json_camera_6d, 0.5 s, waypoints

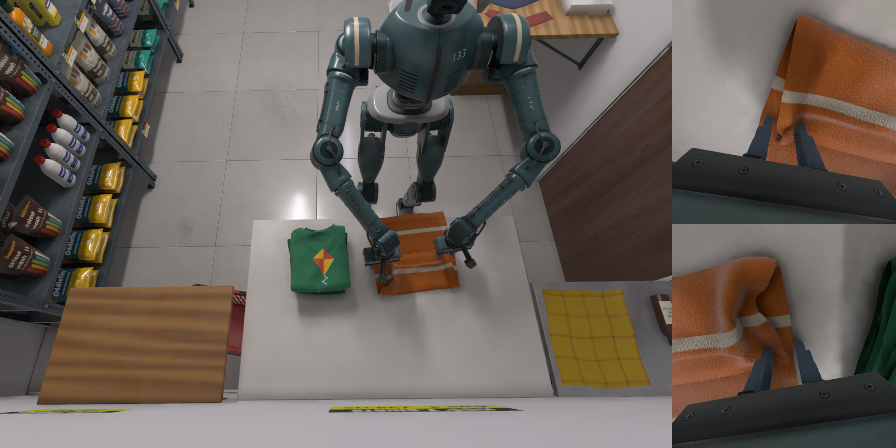R 142 135 1206, 0 40 92, -99 14 -6, 31. L 374 98 1217, 5 39 92, -99 17 -2, 31. Base. Camera 1182, -2 -40 -92
{"right": {"position": [0.142, 0.135, 1.206], "rotation": [0.156, 0.906, -0.393, -0.988, 0.143, -0.062], "gripper": 0.031}, "left": {"position": [0.374, 0.098, 1.217], "rotation": [0.164, 0.903, -0.397, -0.985, 0.169, -0.022], "gripper": 0.031}, "base": [0.000, 0.000, 0.000]}

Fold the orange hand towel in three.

{"right": {"position": [0.131, 0.137, 1.207], "rotation": [0.158, 0.907, -0.391, -0.987, 0.128, -0.100], "gripper": 0.030}, "left": {"position": [0.384, 0.098, 1.219], "rotation": [0.163, 0.904, -0.395, -0.983, 0.182, 0.009], "gripper": 0.030}, "base": [0.000, 0.000, 0.000]}
